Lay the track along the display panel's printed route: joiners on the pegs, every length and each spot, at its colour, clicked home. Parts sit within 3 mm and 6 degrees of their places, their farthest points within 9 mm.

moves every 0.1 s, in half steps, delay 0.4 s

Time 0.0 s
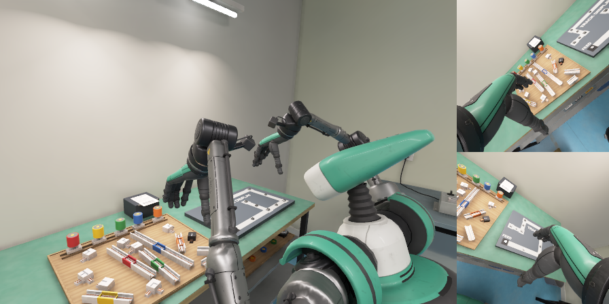C512 R536557458500600500438500578096t515488623i521606624m504606625r487607622l472604602e621539477 L481564384500600501562501422096t515512623i521394624m504394625r487393622l472396602e506572303

hold
R501494499 L501494499
R503482497e494492503 L503482497e494490500
R503464494501500501500e494480503 L504466496501500501500e490476498
R505450493e497464497 L504452496e492460497
R506444495e499460493 L504444496e493450498
R503444500e498458491 L501442499e494446500
R499450501500500500500e500456492 L500450500500500500500e497448497
R499454501e503454492 L499454501e500450494
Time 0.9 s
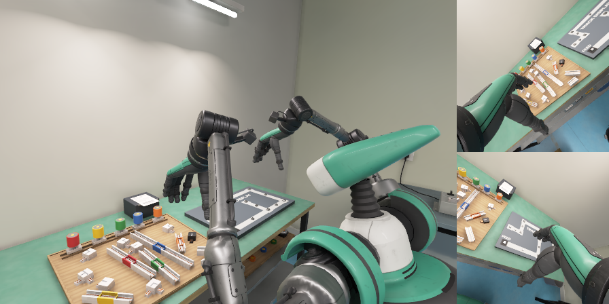C512 R536552458499600500437499578096t515488623i521606624m504606625r487607622l472604602e621537478 L481559384499600502562502422096t515512623i521394624m504394625r487393622l472396602e506569303

R500456500e505456490 L500454500e500450494
R500456500e505458490 L500456500e502450496
R500462500e503460492 L501460501e503454495
R499462501e505460493 L499462501e505452493
R499460501e503458492 L499458501e505448493
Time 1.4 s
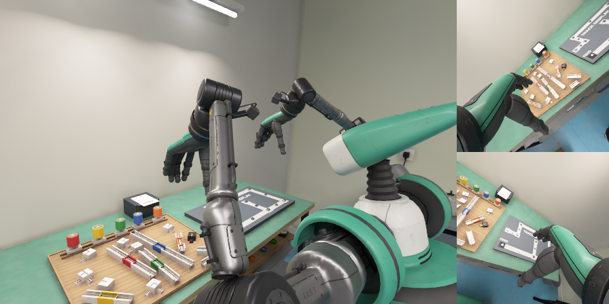C512 R536538457499600500437499578096t515488623i521606624m504606625r487607622l472604602e621526475 L481545383499600502562502422096t515512623i521394624m504394625r487393622l472396602e505556302

R500456503e503458492 L499456501e505444493
R500458503e503458492 L500456503e505444493
R500460503e503460492 L498460504500500500500e505446493
R497470503499500499500e502464496 L498468504e502456496
R497482503e500476500 L497480503499500499500e496472498
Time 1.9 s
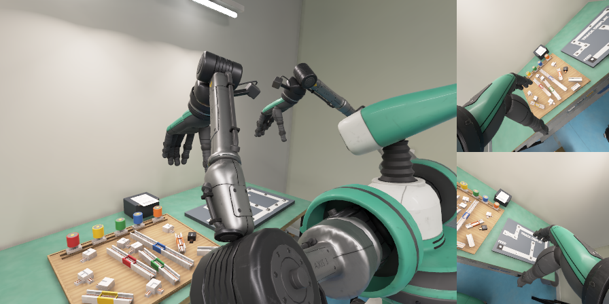C512 R536528457499600500437499578096t515488623i521606624m504606625r487607622l472604602e622516473 L481534383499600502562502422096t515512623i521394624m504394625r487393622l472396602e506543300

R497494503 L497492503e494490502
Le496500504
hold
hold
hold
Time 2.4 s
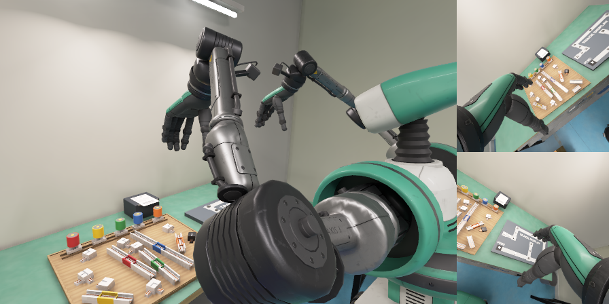C512 R536520458500600500437500578096t515488623i521606624m504606625r487607622l472604602e622506471 L481527384500600501562501422096t515512623i521394624m504394625r487393622l472396602e506531299

R501496499
L501498499
Li501500500r500511501l500502501
Li502500500m501500500r500542494l502524507
Li502500500m502500500r502563467l506554496
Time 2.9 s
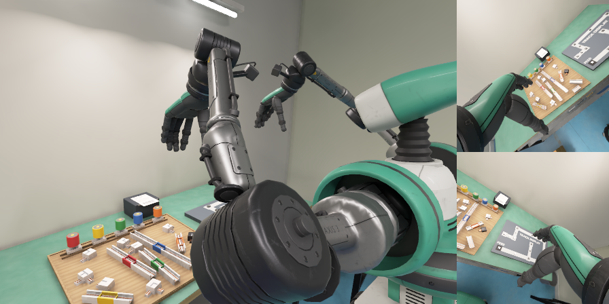C512 R536520458500600500437500578096t515488623i521606624m504606625r487607622l472604602e622507472 L480527384500600501562501422096t515512623i521394624m504394625r487393622l472396602e506531299

Lr503551448l507561468
Ll505539455
Ll501511465
Ll500499484
Lr500499495l500499494
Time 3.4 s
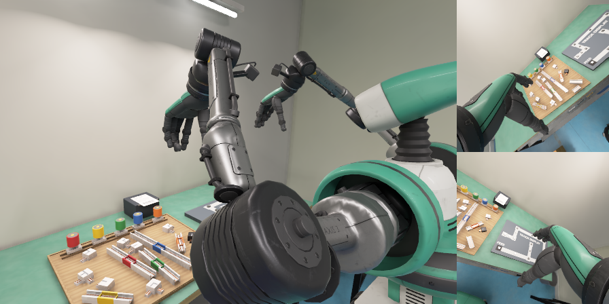C512 R535520458500600500437500578096t515488623i521606624m504606625r487607622l472604602e622506472 L480527384500600501562501422096t515512623i523395624m505394625r488450603l476438606e506531299

B502498501
B506493502
B511486504
B517478506
B524471508
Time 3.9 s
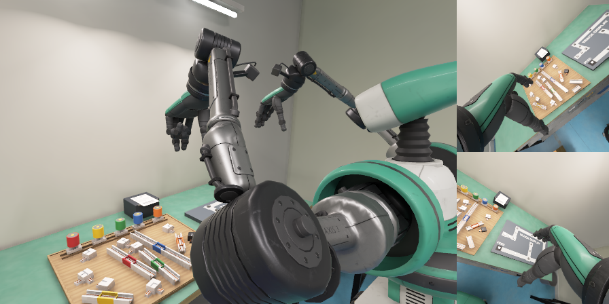C512 R535520458500600500437500578096t515488623i521606624m504606625r487607622l472604602e622506472 L481527384500600501562501422096t515512623i523394624m506394625r490460568l478461561e506531299

B530465510
B534460512
B537455514
B541451515
B544448516
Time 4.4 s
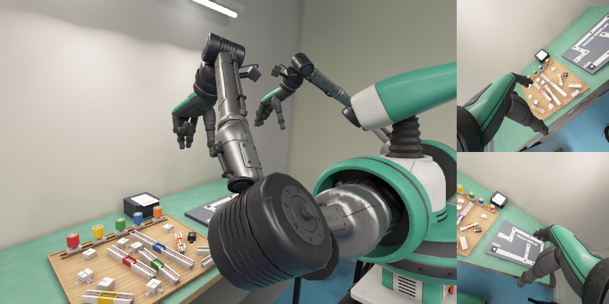C512 R537520468500600500436500577096t515488623i521606624m504606625r487607622l472604602e623506482 L483527393500600501564501423096t515512623i523394624m506394625r490460566l478461560e509531307

B545446516
B546444516
B546444516
B546446516
B543448516
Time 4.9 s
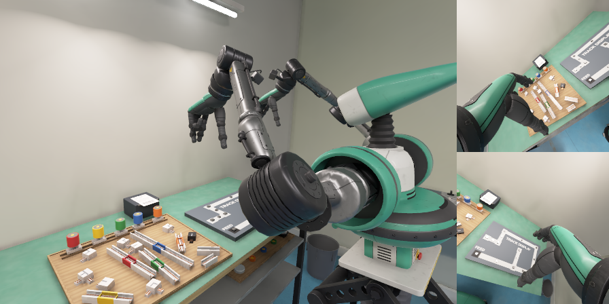C512 R538520496500600500432500573096t515488623i521606624m504606625r487607622l472604602e623506512 L488527418500600501567501426096t515512623i523394624m506394625r490460566l478461560e518531332

B541451515
B537455514
B534460512
B529465510
B524472508
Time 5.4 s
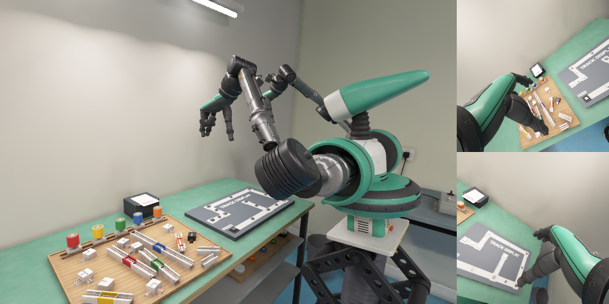C512 R537520527500600500428500569096t515488623i521606624m504606625r487607622l472604602e622506548 L492527447500600501571501430096t515512623i523394624m506394625r490460566l478461560e527531362

L500500496 B517479506
B511486504
B505493502
hold
hold
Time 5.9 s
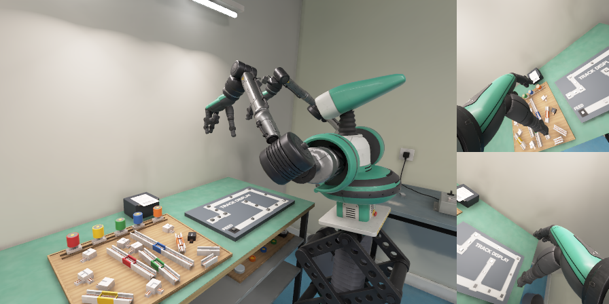C512 R536520548500600499425500567096t515488623i521606624m504606625r487607622l472604602e620506573 L494527466500600501574501433096t515512623i523394624m506394625r490460566l478461560e533531384

hold
hold
hold
hold
hold
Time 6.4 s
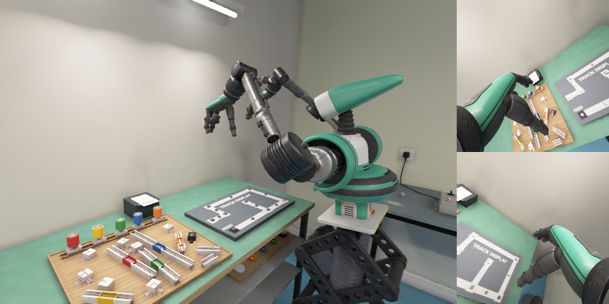C512 R536520549500600500425500566096t515488623i521606624m504606625r487607622l472604602e619506578 L494527467500600501574501433096t515512623i523394624m506394625r490460566l478461560e534531388

hold
E504500
E518500
E534500
E538500
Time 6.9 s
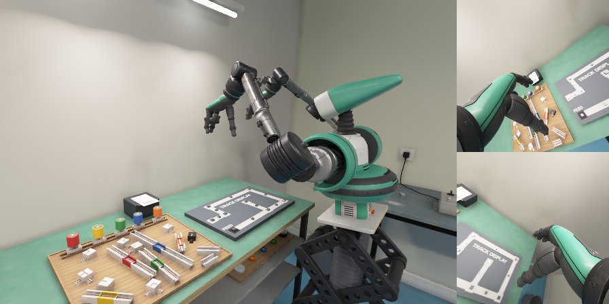C512 R536520550500600500425500566096t515488623i521606624m504606625r487607622l472604602e619506578 L494527468500600501574501433096t515512623i523394624m506394625r490460566l478461560e534531388

E528500
hold
hold
hold
hold
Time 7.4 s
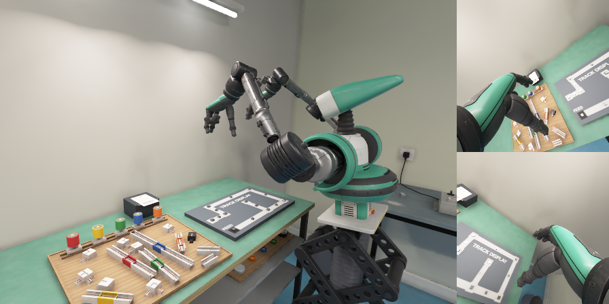C512 R536520550500600500425500566096t515488623i521606624m504606625r487607622l472604602e619506578 L494527468500600501574501433096t515512623i523394624m506394625r490460566l478461560e534531388

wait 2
R505500502 L496506495t500496501i501507501m500504500
R512500508e518492505 L490512491500498500500t500490501i501513501m500510500e494518501
R523500514e534488509 L483522486500496500500t500489501i500514501m500512500e542480475
R533498521e539492516 L476530475500494500500t500487500i500512500m500512500e565466463
R549498527e545504524 L468542461500492500500t500488500i500511500m500512500e561482465
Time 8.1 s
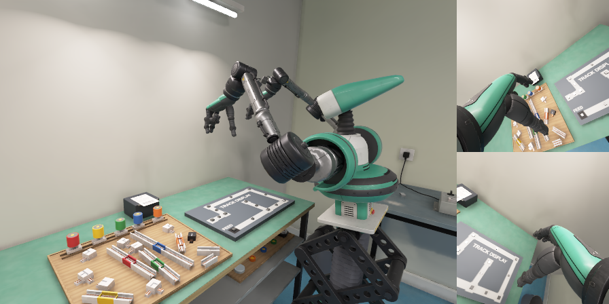C512 R536520550500600500425500566096t515488623i521606624m504606625r487607622l472604602e619506578 L494527468500600501574501433096t515512623i523395624m506394625r490460566l478461560e534531388

R561496535 L459550456500492500500t500488500i500511500m500512500
R573500543 L448562450500488500500t500487500i500510500m500512500
R583500551 L443566444501486502500t500490500i500505500m500507500
R593500558 L439570439501486502500t500497500i500504500m500505500
R600498559 L437570436498486501500t500498500m500504500
